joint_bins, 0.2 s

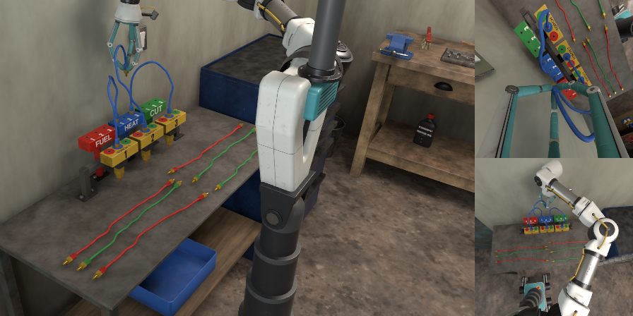R joints 107 37 -99 80 106 -87 -72, 679 -215 356, 3 11 -99, -41 91 9, 7, tips 0 -9 197, 10 6 198, -8 6 199. Torso joints 445. Base. Camera -290 876 929, 38 -76 -53, -87 -49 8

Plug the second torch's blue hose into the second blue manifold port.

114 126 125 121 127 139 121 79 128 127 129 127 127 127 129 128 127 128 128 128 128
